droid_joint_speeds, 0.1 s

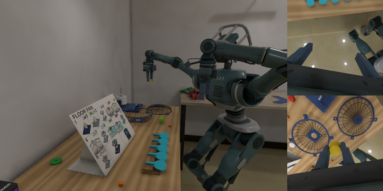R joints 142 63 -125 89 -68 104 -98, 430 -408 303, 0 0 -100, -87 -49 0, 28. L joints 150 57 -123 105 -56 101 -2, 379 291 330, 0 -1 -100, -71 -71 0, 110. Torso joints 300. Base. Camera 837 956 507, -24 -94 -23, -97 25 0

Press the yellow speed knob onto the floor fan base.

[-0.33, 0.27, -0.10, -0.28, -0.35, -0.26, -0.53, 1.00, 0.00, 0.00, 0.00, 0.00, 0.00, 0.00, 0.00, 0.00, 0.000, 0.000, 0.000, 0.00]
